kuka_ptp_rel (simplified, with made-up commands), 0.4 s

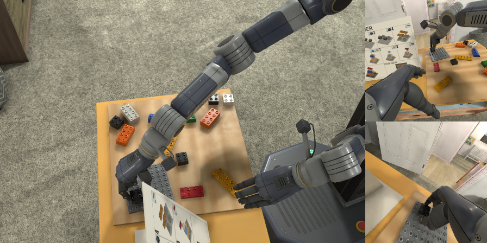R joints -3 64 -50 36 30 -52 44, 723 0 46, 2 25 -97, 100 -10 0, 15, tips 15 26 124, 15 67 125, 6 45 63, -10 42 56, -22 42 51. L joints -57 24 68 125 8 -101 -3, 430 120 119, 1 -43 -90, -100 -1 0, 96, tips 15 12 123, 21 -106 124, 4 -106 125, -13 -107 122, -28 -104 102. Torso joints 492. Base. Camera 799 536 1103, -21 -55 -81, -93 37 0

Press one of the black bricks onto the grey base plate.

R: PTP_REL {A1 0.30, A2 -0.34, A3 0.39, A4 0.11, A5 0.72, A6 0.51, A7 -0.79}
R: GRIP(0.0)
